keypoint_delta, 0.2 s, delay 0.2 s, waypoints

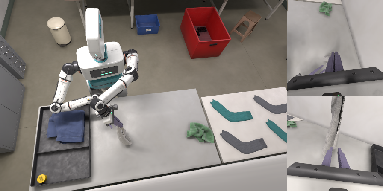R -152 1315 390, 54 40 -74, -81 0 -59, 22. L -79 1121 339, 48 85 -20, 10 -28 -96, 3. Base. Camera 1429, 6 89 45, 100 -7 0

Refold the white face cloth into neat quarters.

R495500498 L493500499500501503501499495 B500500500
